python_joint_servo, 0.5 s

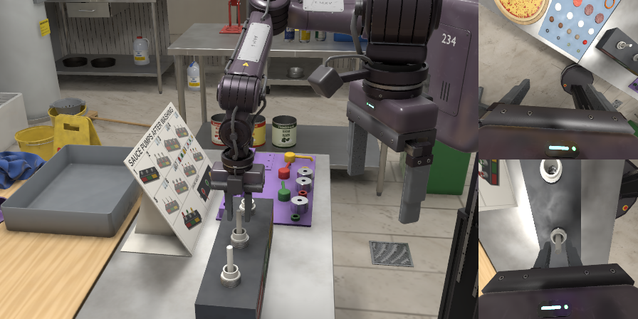R joints 97 27 -117 92 -66 5 91, 497 -125 986, 0 0 -100, -90 44 0, 28. L joints -18 139 27 99 -81 45 123, 457 344 1297, 0 0 -100, 0 -100 0, 110. Torso joints 860. Base. Camera 774 817 1601, -26 -86 -44, -96 29 -2
right.servo_j([1.690, 0.468, -2.040, 1.597, -1.153, 0.091, 1.584])
right.gripper.move(0.028)
left.servo_j([-0.320, 2.433, 0.475, 1.727, -1.412, 0.792, 2.147])
left.gripper.move(0.110)
torso.move(0.860)
base.move(0.000, 0.000, 0.000)

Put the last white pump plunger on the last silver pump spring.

right.servo_j([1.758, 0.507, -2.035, 1.657, -1.186, 0.126, 1.597])
left.servo_j([-0.318, 2.431, 0.475, 1.730, -1.413, 0.791, 2.149])
